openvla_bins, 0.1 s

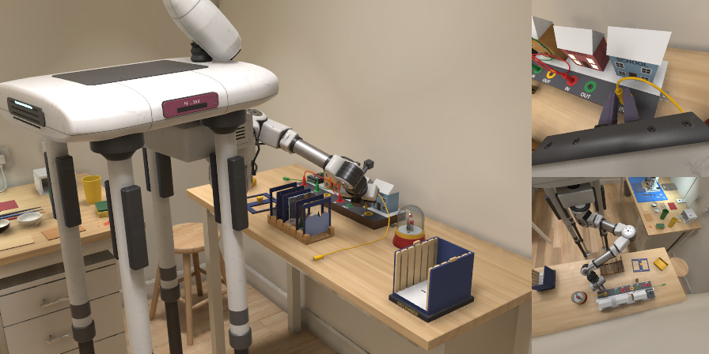R 326 85 1921, 35 40 84, 89 12 -43, 11. Base. Camera 787, -3 -94 -33

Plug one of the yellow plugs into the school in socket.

129 129 128 128 128 128 0 128 128 128
